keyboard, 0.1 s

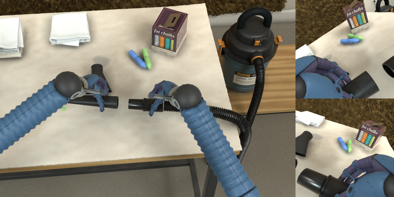R 37 1345 1044, -45 89 4, 10 0 100, 45, tips 15 15 146, 23 75 143, 6 75 143, -10 74 138. L -139 1347 1061, 31 95 -3, -10 0 -100, 40, tips 15 -17 145, 23 -72 142, 6 -71 142, -11 -71 138. Camera 1420, 1 78 63, 100 -1 0

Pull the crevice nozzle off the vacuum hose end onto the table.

R> x15 L> a9 s9 l1 x15
